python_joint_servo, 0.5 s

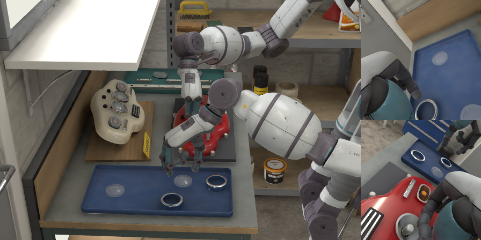R joints 36 28 -42 109 61 -78 -42, 510 8 69, 0 0 -100, 0 100 0, 0, tips 23 50 132, 29 64 135, 9 54 85. L joints 6 36 -2 126 13 -83 40, 527 364 104, -1 1 -100, -94 -34 0, 33, tips 21 -21 153, 22 -94 155, 8 -54 93. Torso joints 538. Base. Camera 451 1592 925, 6 -88 -48, -100 -6 -1
right.servo_j([0.637, 0.480, -0.727, 1.900, 1.073, -1.361, -0.734])
right.gripper.move(0.000)
right.move_thumb(0.023, 0.050, 0.132)
right.move_index(0.029, 0.064, 0.135)
right.move_middle(0.009, 0.054, 0.085)
left.servo_j([0.109, 0.620, -0.039, 2.198, 0.225, -1.444, 0.692])
left.gripper.move(0.033)
left.move_thumb(0.021, -0.021, 0.153)
left.move_index(0.022, -0.094, 0.155)
left.move_middle(0.008, -0.054, 0.093)
torso.move(0.538)
base.move(0.000, 0.000, 0.000)

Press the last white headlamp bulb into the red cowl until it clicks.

right.servo_j([0.613, 0.564, -0.678, 1.926, 1.144, -1.357, -0.782])
right.move_thumb(0.024, 0.049, 0.132)
right.move_middle(0.009, 0.055, 0.080)
left.servo_j([0.110, 0.620, -0.040, 2.197, 0.225, -1.446, 0.692])
left.move_index(0.022, -0.094, 0.154)
left.move_middle(0.008, -0.055, 0.093)
